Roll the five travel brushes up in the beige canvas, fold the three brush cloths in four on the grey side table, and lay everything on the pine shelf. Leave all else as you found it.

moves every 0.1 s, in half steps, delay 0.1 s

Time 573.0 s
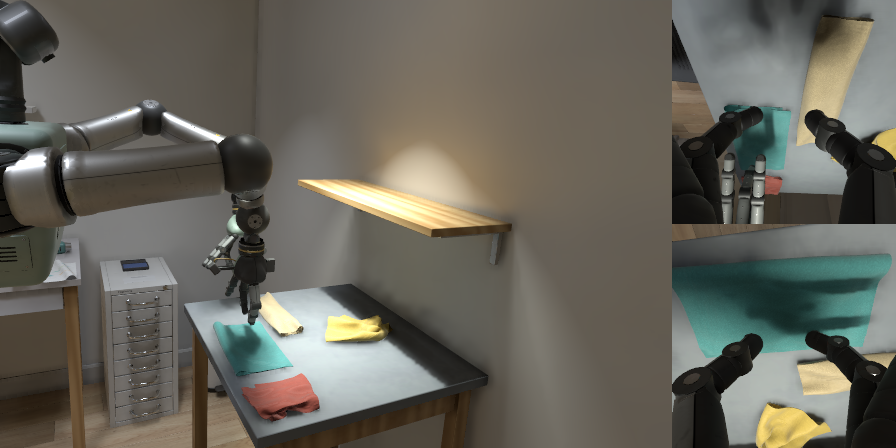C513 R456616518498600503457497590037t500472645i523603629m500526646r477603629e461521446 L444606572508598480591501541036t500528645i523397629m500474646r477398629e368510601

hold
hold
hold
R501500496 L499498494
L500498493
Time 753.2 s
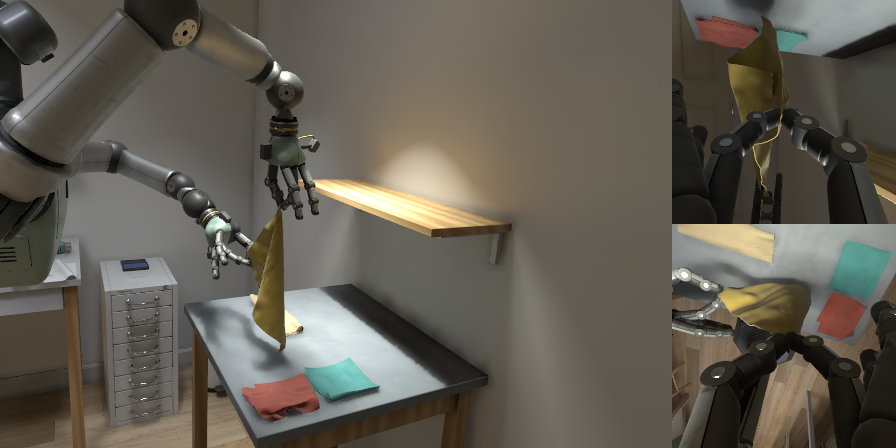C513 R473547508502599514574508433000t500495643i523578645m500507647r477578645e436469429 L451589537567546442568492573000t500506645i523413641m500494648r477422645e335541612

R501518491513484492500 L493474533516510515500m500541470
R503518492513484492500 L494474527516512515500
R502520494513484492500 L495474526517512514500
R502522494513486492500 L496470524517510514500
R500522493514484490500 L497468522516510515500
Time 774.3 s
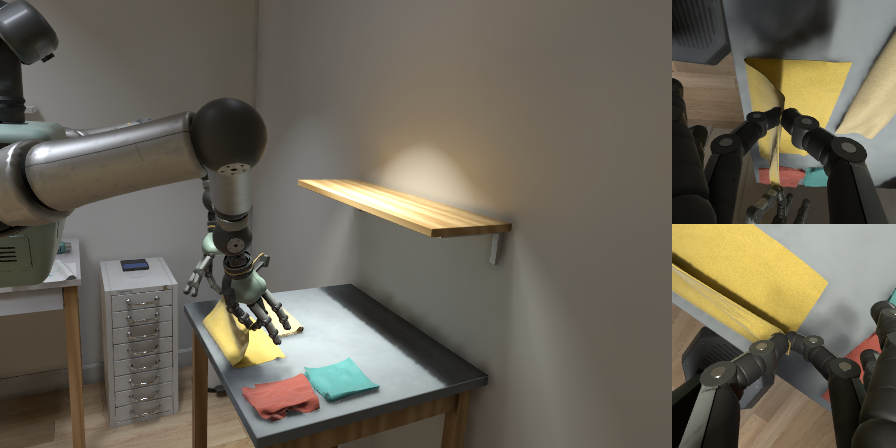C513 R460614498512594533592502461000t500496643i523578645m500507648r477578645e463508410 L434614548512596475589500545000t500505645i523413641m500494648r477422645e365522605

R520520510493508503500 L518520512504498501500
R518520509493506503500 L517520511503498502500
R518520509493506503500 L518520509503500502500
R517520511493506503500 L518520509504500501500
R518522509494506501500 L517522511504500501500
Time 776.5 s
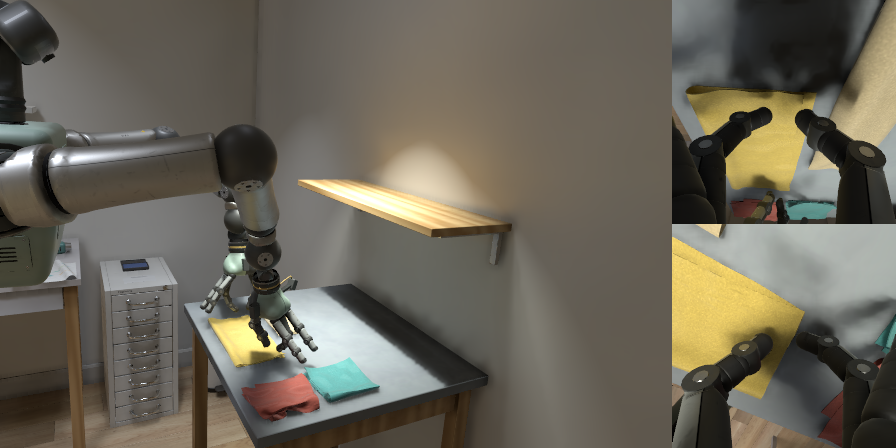C513 R472629505511598518586500449025t500478645i523598633m500521646r477598633e464517430 L446629555510598482589499546025t500522645i523401632m500479646r477403634e378527600

Rt500501500i500503498m500499500 Li500496496m500501500
hold
Ri500504496m500499500
hold
Ri500502498
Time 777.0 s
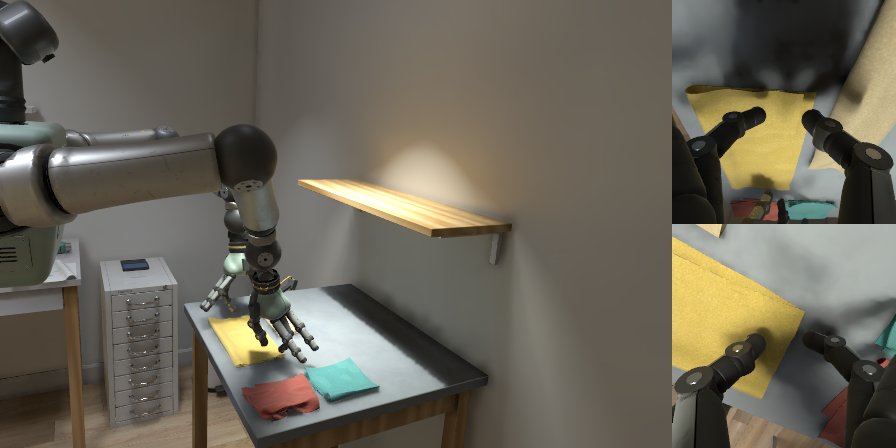C513 R472629505511598518586500449031t500475645i523601631m500524646r477598633e464517430 L446629555510598482589499545031t500525645i523400632m500477646r477397629e378527599

hold
hold
R496480495e497484498 L496478502t500504500m500496500
R494460494 L494460506t500508500m500493500
R494452491 L494454506t500511500m500489500
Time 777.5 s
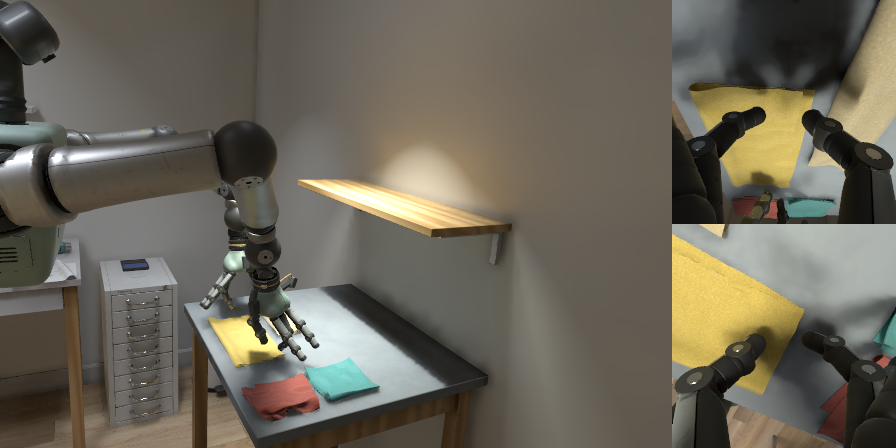C513 R472626505511598518586500449031t500475645i523603629m500523646r477598633e464515430 L446626556510598482589499545033t500526645i523400632m500475646r477397629e377526600

R494456487501502503500 L495462504500498500500t500510500m500490500
R497464486501506503500 L496472499501496503500
R500474486501508503500 L499482494501492503500
R501478484499514504500 L501488491501488503500
R502480482499518504500 L499490490502486504500
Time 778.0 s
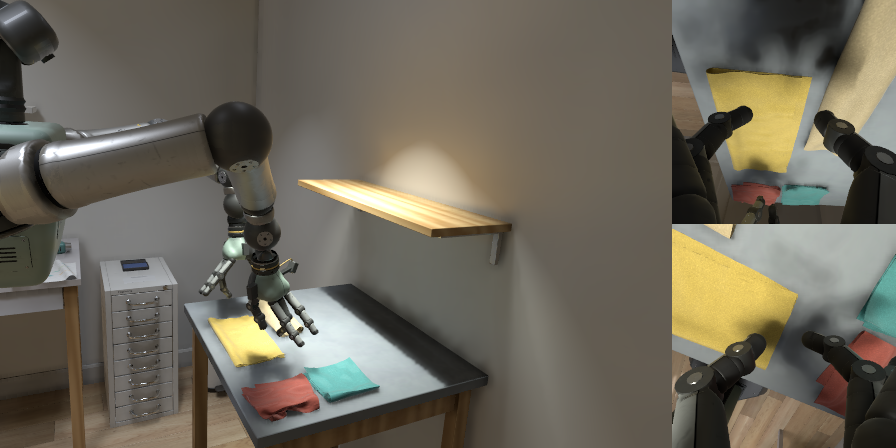C513 R471616502510598518583502445031t500475645i523603629m500523646r477598633e463509425 L445618556510598482587500550054t500536645i523400632m500465646r477397629e375522600

R502482482501520506500 L498490489502482504500t500501500
R502484482500524507500 L499490487501480506500
R505486482500528507500 L498492484503478507500
R506486480502530508500 L501492484503474507500
R506488480502532508500 L500494481503472507500
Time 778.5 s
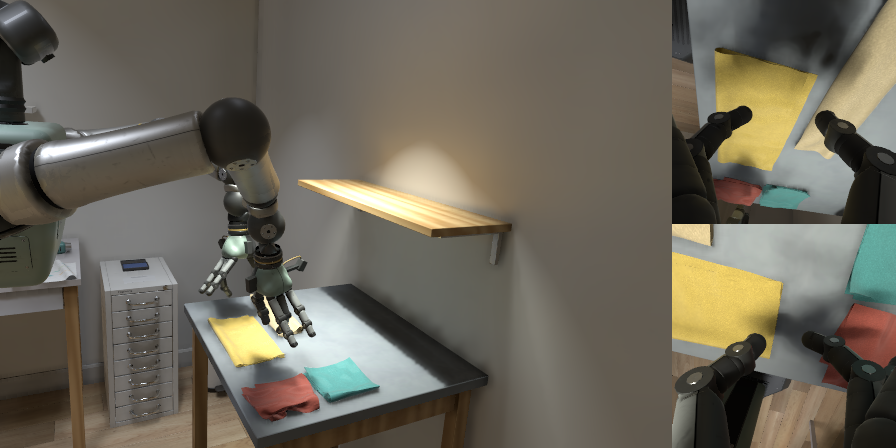C513 R472612497507598516568507427031t500475645i523603629m500523646r477598633e463508420 L445616553508599486576503565055t500537645i523400632m500464646r477397629e378522599

R504488479501534510500 L500494481503472507500e521494485
R504490479499534509500 L500494481503472507500
R507490478500534507500 L501494484502472504500
R506490480500534507500 L500496481502472504500
R504490479499532509500 L500496481501472506500
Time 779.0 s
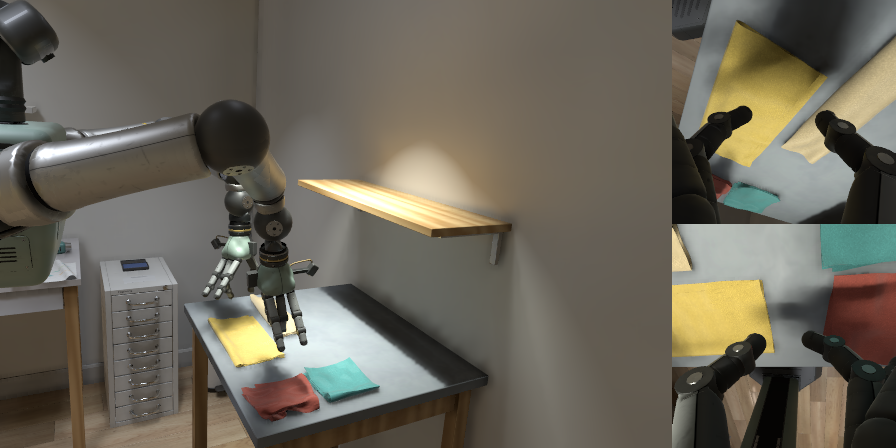C513 R474609492504599515541512410031t500475645i523603629m500523646r477598633e463509414 L445615549506599490556505583055t500537645i523400632m500464646r477397629e383521595

R504490479500530507500e499498487 L501498484501474506500
R505492477500530507500 L501498484502476504500
R505490477498528506500 L501496484502476504500
R504490479498526506500 L502498482501476503500
R505490482499524504500 L501498484502478501500e514490485
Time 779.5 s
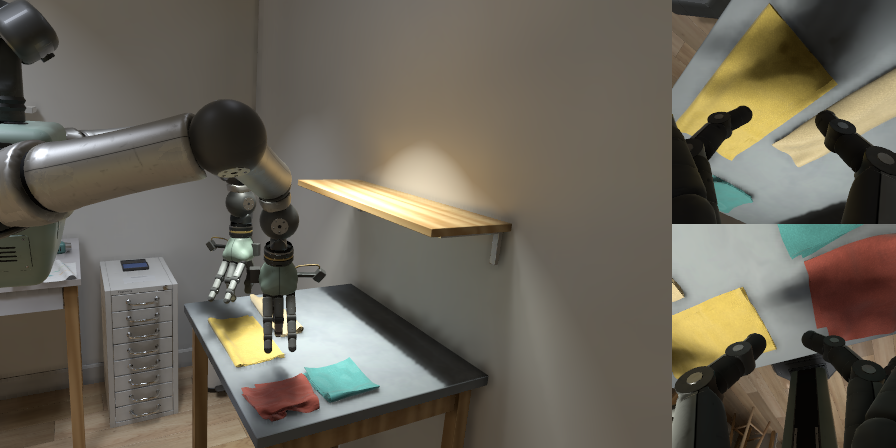C513 R476607486501599514513514402031t500475645i523603629m500523646r477598633e463509409 L446615544503600492534506594055t500537645i523400632m500464646r477397629e387521592

R504490479499524504500 L501500484502478501500e518480480
R504490479498522506500 L501498484501478503500e515486484
R505490477498524506500 L501498484501476503500
R504490479499524504500 L502500482501476503500
R504490479499524504500 L503500481499476502500
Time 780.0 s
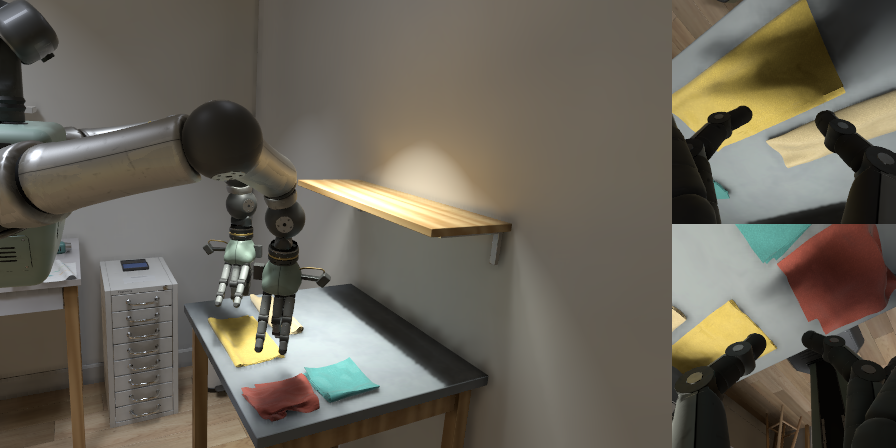C513 R478605480499599513490513401031t500475645i523603629m500523646r477598633e462509404 L447615540502600494512505599055t500537645i523400632m500464646r477397629e391519588

R505492477498526506500 L500500481500476500500
R505492477498526506500 L502500482502474501500e516494482
R505492477499526504500 L503500481501474503500e517482478
R506492476499526504500 L503500481501474503500e515488481
R505492474498526506500 L503502481502474501500
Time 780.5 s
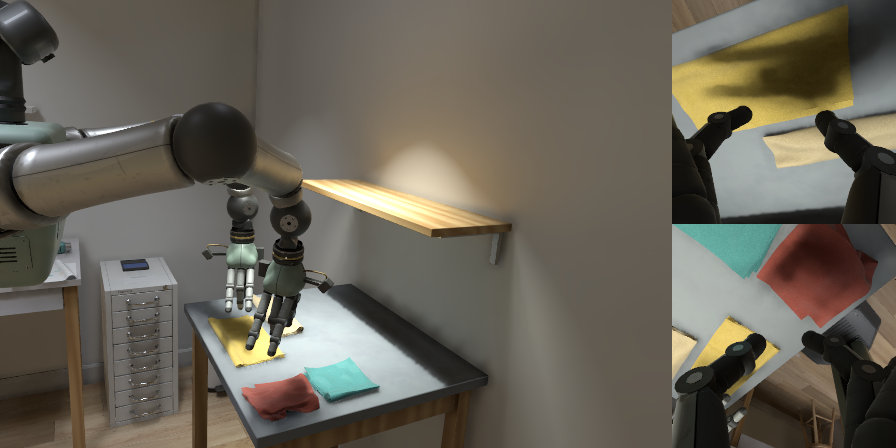C513 R480603474497599513466511407031t500475645i523603629m500523646r477598633e461510398 L448615535502600495488505599055t500537645i523400632m500464646r477397629e394518584

R505492477498526506500 L502502482502474501500
R505494477498526506500 L502504482500474500500
R505494477498526503500 L503504481500472500500
R504494479498524503500e497498491 L502504482499476502500
R503494481499522504500e497498491 L501502484499478502500
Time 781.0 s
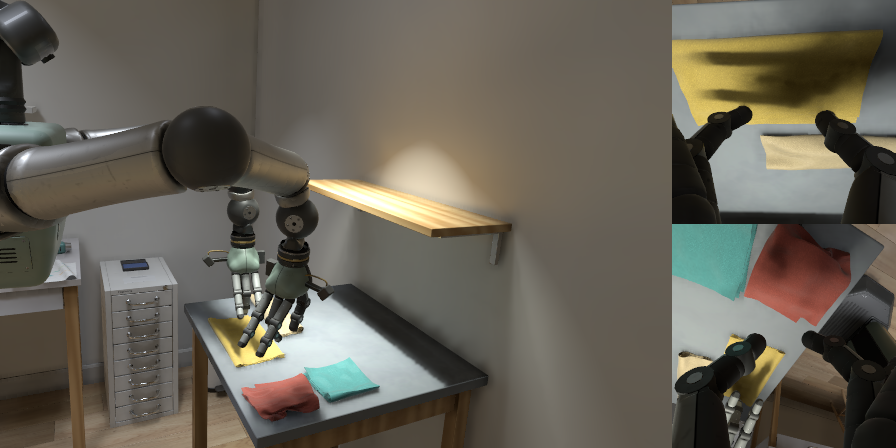C513 R482602468495599513444508418031t500475645i523603629m500523646r477598633e460511392 L450617530502600496464504593055t500537645i523400632m500464646r477397629e398520581

R503496485499516504500 L500502488500482500500e510500488
R502498489499512502500 L501502491500488500500e509492487
L501500496500494500500
L498498499
hold
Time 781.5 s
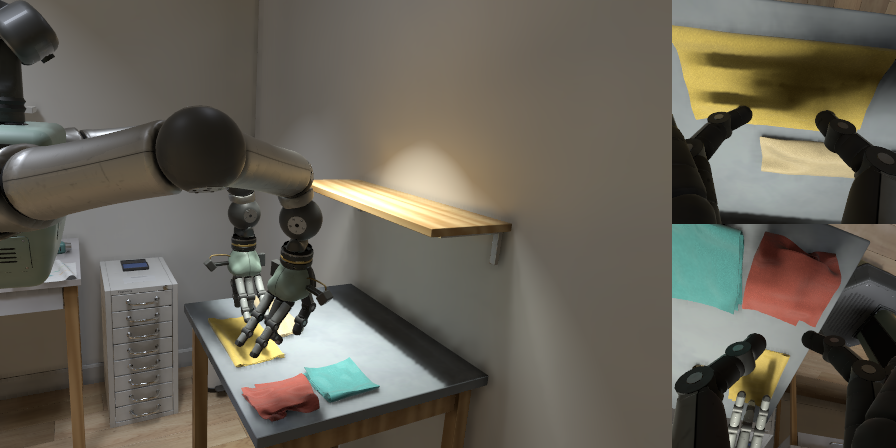C513 R483601465494599513434506425031t500475645i523603629m500523646r477598633e459511390 L450617527501600497453504588055t500537645i523400632m500464646r477397629e400519578

hold
hold
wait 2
L497508501
L500518500
L501526498
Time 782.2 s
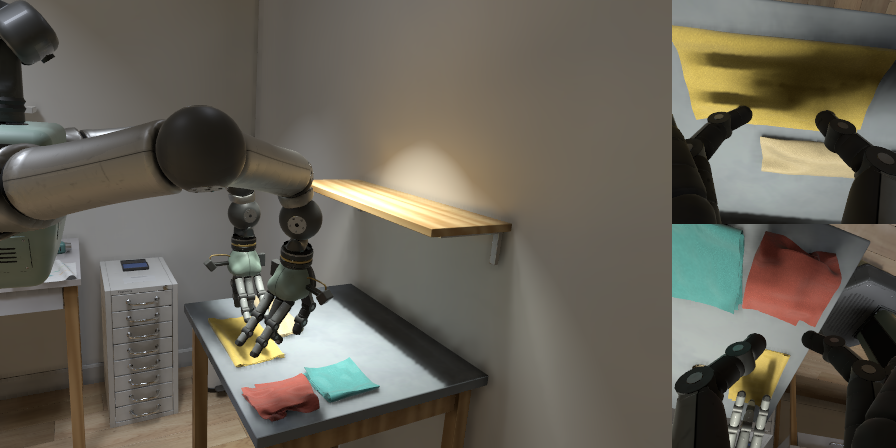C513 R483601465494599513434506425031t500475645i523603629m500523646r477598633e459511390 L450618527501600496453504588055t500537645i523400632m500464646r477397629e400520578

L503530499501500498500
L501534498
L501534498
L501530498
L500526500
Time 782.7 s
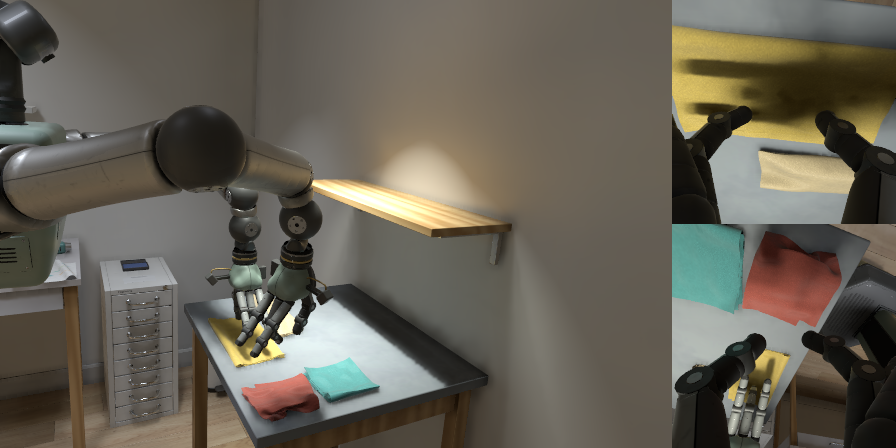C513 R483601465494599513434506425031t500475645i523603629m500523646r477598633e459511390 L452627527502600497453504588055t500537645i523400632m500464646r477397629e402525577

L500520500
L500514500
L500506500
hold
hold
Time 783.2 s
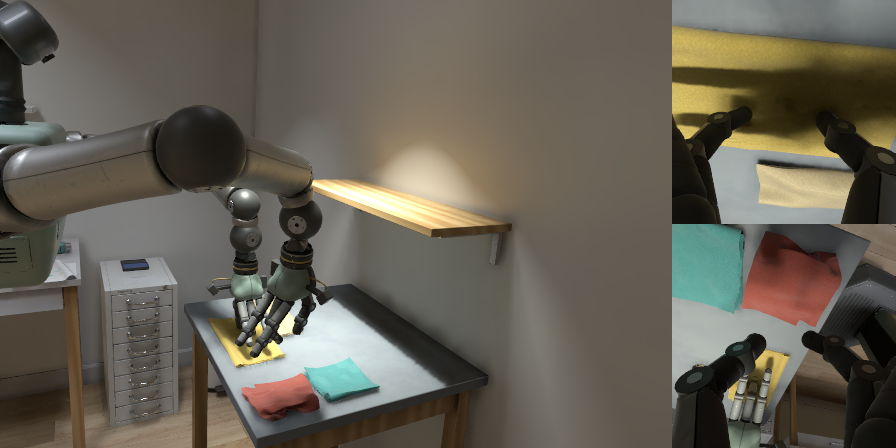C513 R483601465494599513434506425031t500475645i523603629m500523646r477598633e459511390 L452632526502600497453504588055t500537645i523400632m500464646r477397629e403528576

hold
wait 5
L497502501
L497506501
L497508501
L497506501
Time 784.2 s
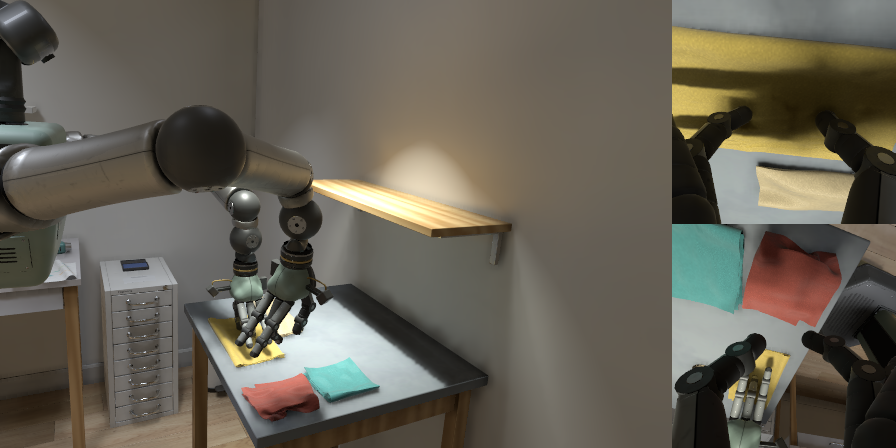C513 R483601465494599513434506425031t500475645i523603629m500523646r477598633e459511390 L452633526502600497453504588055t500537645i523400632m500464646r477397629e404529576

L497506501
L497506501
L497506501
L497508501
R497498501
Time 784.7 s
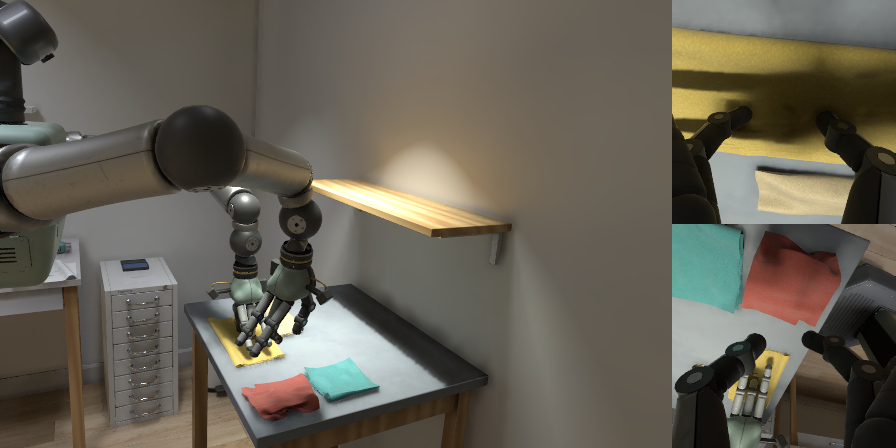C513 R483601465494599513434506425031t500475645i523603629m500523646r477598633e459511390 L452634526502600497453503588055t500537645i523400632m500464646r477397629e404530575

hold
hold
Lt500497500i500497498m500503500
Lt500495500m500505500
hold
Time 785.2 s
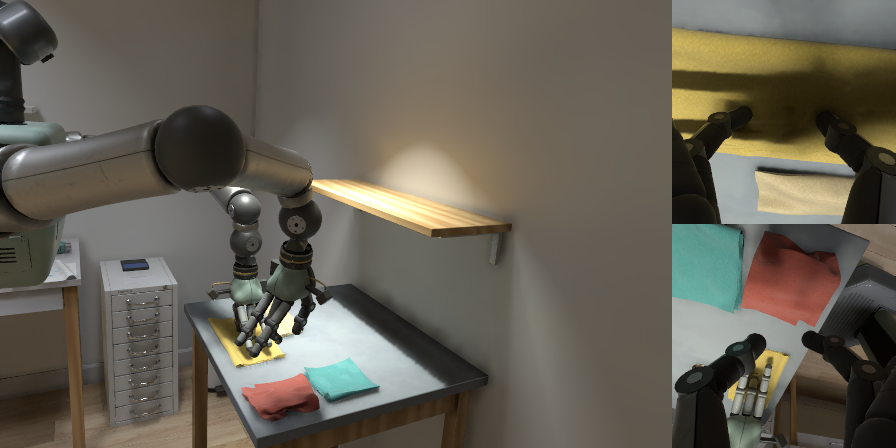C513 R483601465494599513434506425031t500475645i523603629m500523646r477598633e459511390 L452634526501600498453503588054t500537644i523399631m500465646r477397629e404530575

Lm500505500
Lm500505500
Lt500496501m500505500
L497504501t500496501m500505500
Lm500505500
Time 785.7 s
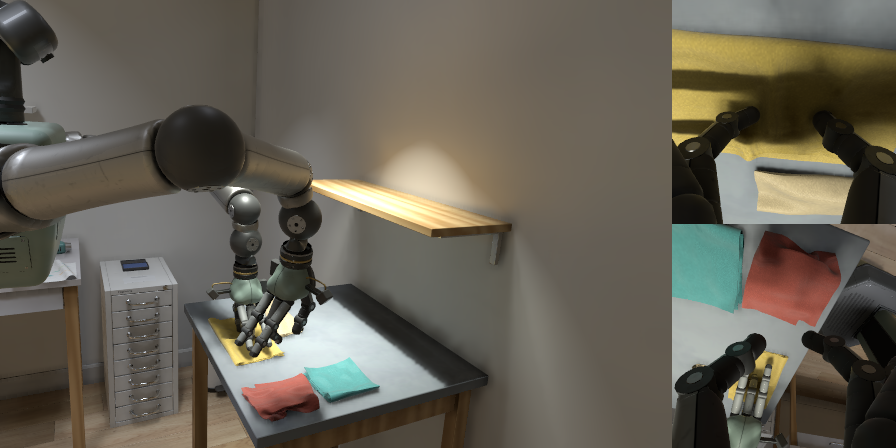C513 R483601465494599513434506425031t500475645i523603629m500523646r477598633e459511390 L452634527501600498453503588045t500535644i523398629m500472646r477397629e404530575

L498506499t500495500m500505500
Lt500495500m500505500
Lt500495500m500505500
Lt500495500m500505500
Lt500495500m500505500
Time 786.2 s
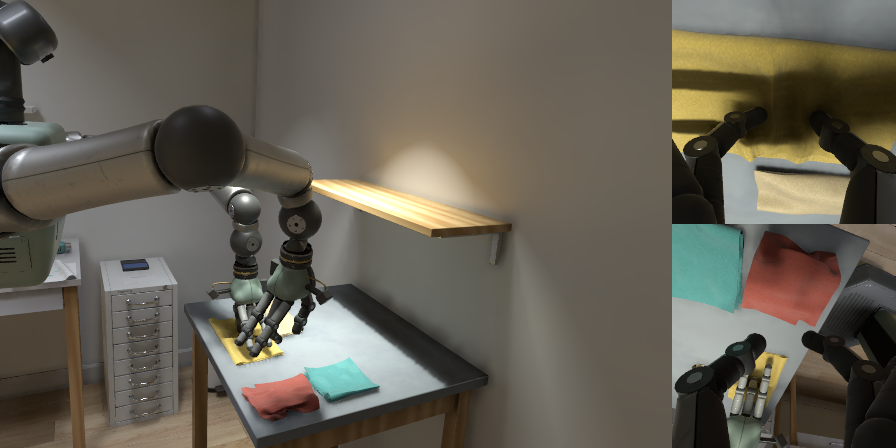C513 R483601465494599513434506425031t500475645i523603629m500523646r477598633e459511390 L452634527501600498453503588035t500531645i523398629m500478646r477397629e404530575

L496504499m500505500
Lt500495500m500505500
L498506499m500505500
L498506499t500496500m500505500
Lt500496500m500505500
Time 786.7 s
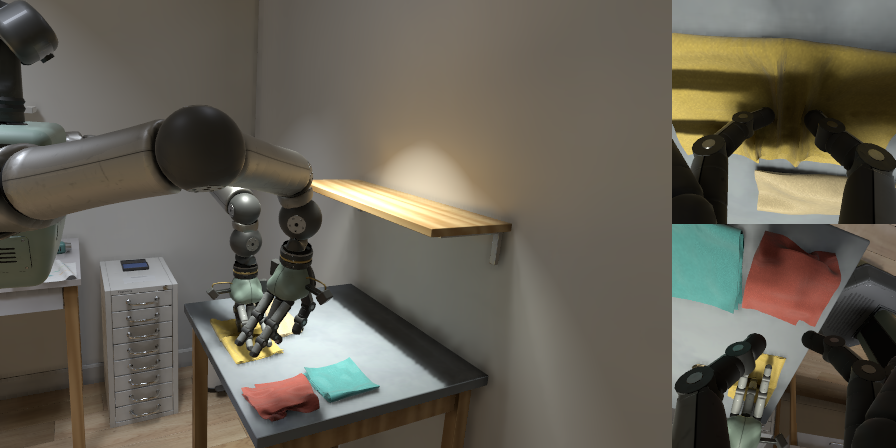C513 R483601465494599513434506425031t500475645i523603629m500523646r477598633e459511390 L452634526502600498453503588024t500527645i523398629m500485647r477397629e404530575

Lt500496500m500505500
Lt500496500m500505500
Lt500496500m500505500
Lm500505500
Lt500496501m500505500
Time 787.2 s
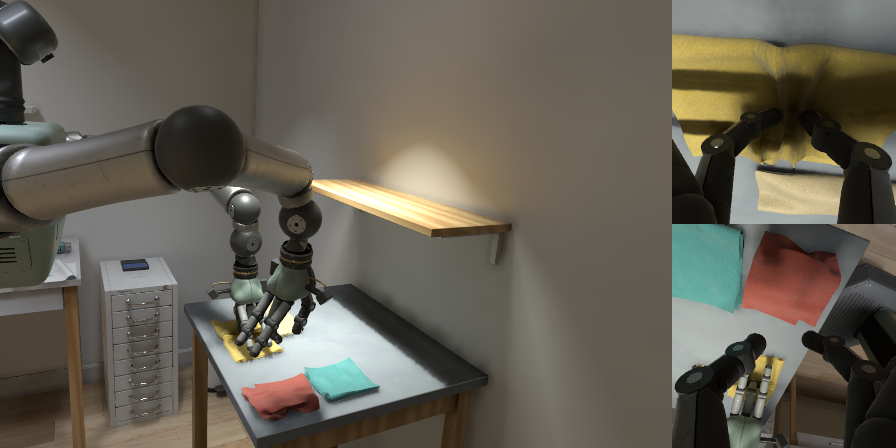C513 R483601465494599513434506425031t500475645i523603629m500523646r477598633e459511390 L452634526502600497453503588014t500523644i523398629m500491647r477397629e404530575

Lm500506500
Lt500496501m500506500
Lt500495500m500507499
Lt500497500m500502499
Lt500489496i500502502m500517491r500501501
L495506504t500480491i500506505m500530481r500504504
Lt500473487m500539472r500507506
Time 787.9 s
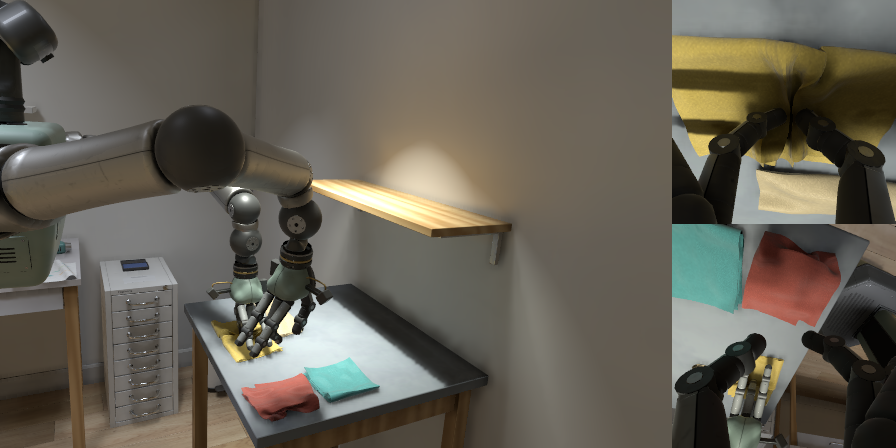C513 R483601465494599513434506425031t500475645i523603629m500523646r477598633e459511390 L452634526502600497453504588004t500518645i523398630m500497646r477398630e404530575

Li500506505m500534475r500507506
L497506501t500476488i500506505r500507505
Li500506505r500507505
Li500507505r500506504
Lr500507504
